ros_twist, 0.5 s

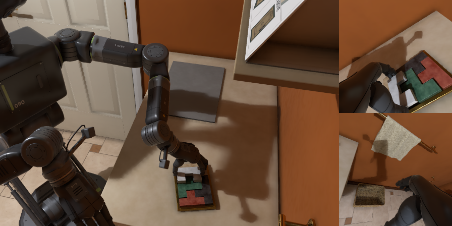R 598 -139 258, 0 0 -100, 100 0 0, 96, tips 15 -12 123, 21 106 124, 4 106 125, -13 107 122, -28 104 102. L 594 238 43, 1 1 -100, -70 -71 -2, 77, tips 15 -2 125, 23 -94 126, 6 -94 126, -10 -38 62, -22 -42 51. Base. Camera 984 -307 970, -48 54 -69, 75 66 0

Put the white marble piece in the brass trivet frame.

right_twist: {linear: {x: 0.000, y: 0.000, z: 0.000}, angular: {x: 0.00, y: 0.00, z: 0.00}}
right_gripper: {position: 0.096}
right_thumb: {thumb_x: 0.000, thumb_y: 0.000, thumb_z: 0.000}
right_index: {index_x: 0.000, index_y: 0.000, index_z: 0.000}
right_middle: {middle_x: 0.000, middle_y: 0.000, middle_z: 0.000}
right_ring: {ring_x: 0.000, ring_y: 0.000, ring_z: 0.000}
right_little: {little_x: 0.000, little_y: 0.000, little_z: 0.000}
left_twist: {linear: {x: 0.000, y: 0.000, z: -0.012}, angular: {x: 0.00, y: 0.00, z: 0.00}}
left_gripper: {position: 0.062}
left_thumb: {thumb_x: -0.001, thumb_y: 0.031, thumb_z: 0.004}
left_index: {index_x: 0.001, index_y: -0.013, index_z: -0.001}
left_middle: {middle_x: 0.000, middle_y: -0.014, middle_z: 0.002}
left_ring: {ring_x: 0.000, ring_y: 0.002, ring_z: 0.002}
left_little: {little_x: 0.000, little_y: 0.000, little_z: 0.000}
cmd_vel: {linear: {x: 0.000, y: 0.000}, angular: {z: 0.000}}
